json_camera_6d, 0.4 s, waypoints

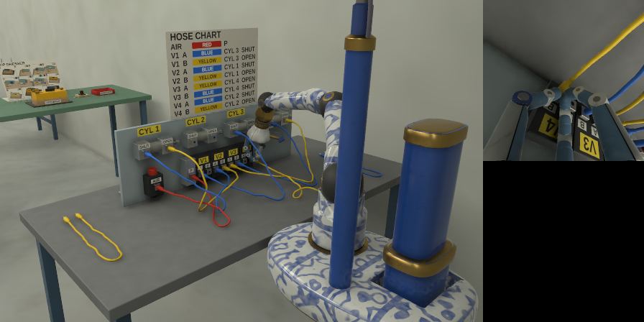R 46 -14 1772, -21 82 53, -65 29 -70, 2, tips 0 -13 143, 8 6 146, -1 4 144. Base. Camera 647, 0 -94 -33
{"arm": {"position": [0.046, -0.014, 1.772], "rotation": [0.734, 0.488, -0.472, -0.648, 0.293, -0.703], "gripper": 0.002, "thumb": [0.000, -0.013, 0.143], "index": [0.008, 0.006, 0.146], "middle": [-0.001, 0.004, 0.144]}, "base": [0.000, 0.000, 0.000]}

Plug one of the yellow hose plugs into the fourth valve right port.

{"arm": {"position": [0.046, -0.013, 1.771], "rotation": [0.729, 0.485, -0.484, -0.655, 0.286, -0.700], "gripper": 0.018, "thumb": [0.000, 0.004, 0.133], "index": [-0.020, -0.011, 0.122], "middle": [0.020, -0.012, 0.123]}, "base": [0.001, 0.000, 0.001]}
